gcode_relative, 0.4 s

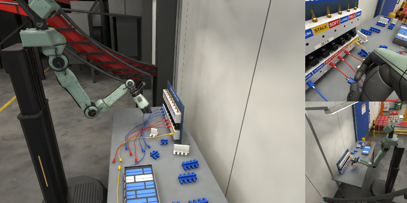R 660 53 133, 41 21 -89, 20 -97 -14, 1, tips 25 40 130, 25 67 131, 8 54 76, -14 52 67. Base. Camera 387 -1327 885, 19 88 -43, 98 -21 1

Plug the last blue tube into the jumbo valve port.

G91 G1 X49.8 Y10.5 Z-44.2 A-0.7 B4.6 C-9.6 S0.4
